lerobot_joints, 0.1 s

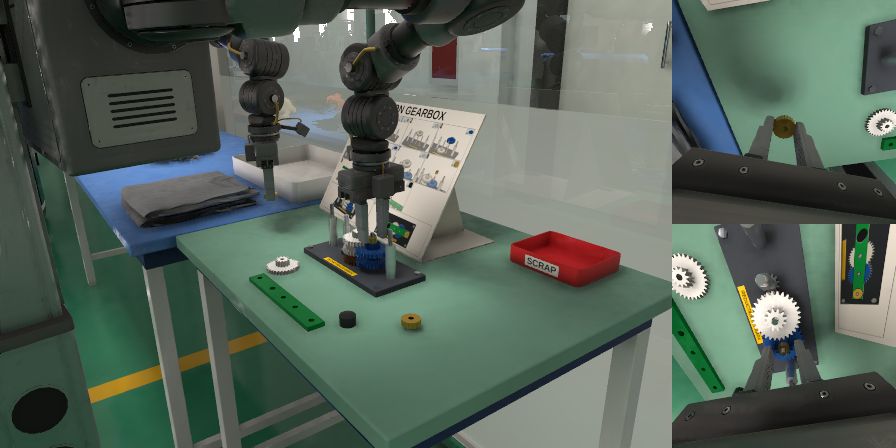R joints 92 9 -117 106 -64 -6 -80, 443 -87 879, 0 0 -100, 100 -9 0, 30. L joints 92 34 -116 121 -67 -11 145, 421 234 893, 0 0 -100, -49 -87 0, 28. Torso joints 788. Base. Camera -143 -775 1220, 56 76 -33, 80 -60 -5
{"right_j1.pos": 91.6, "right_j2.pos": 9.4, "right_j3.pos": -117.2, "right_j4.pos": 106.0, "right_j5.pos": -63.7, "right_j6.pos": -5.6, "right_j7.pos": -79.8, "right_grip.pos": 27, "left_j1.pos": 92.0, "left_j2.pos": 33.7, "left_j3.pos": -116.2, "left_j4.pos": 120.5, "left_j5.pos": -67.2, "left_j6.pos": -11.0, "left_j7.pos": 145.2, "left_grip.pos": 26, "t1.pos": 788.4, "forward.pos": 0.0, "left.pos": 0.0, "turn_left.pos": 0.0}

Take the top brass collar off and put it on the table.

{"right_j1.pos": 91.4, "right_j2.pos": 9.4, "right_j3.pos": -117.3, "right_j4.pos": 106.1, "right_j5.pos": -63.6, "right_j6.pos": -5.9, "right_j7.pos": -79.7, "right_grip.pos": 27, "left_j1.pos": 92.1, "left_j2.pos": 33.7, "left_j3.pos": -116.2, "left_j4.pos": 120.6, "left_j5.pos": -67.2, "left_j6.pos": -11.0, "left_j7.pos": 145.2, "left_grip.pos": 0, "t1.pos": 788.2, "forward.pos": 0.2, "left.pos": 0.0, "turn_left.pos": 0.0}
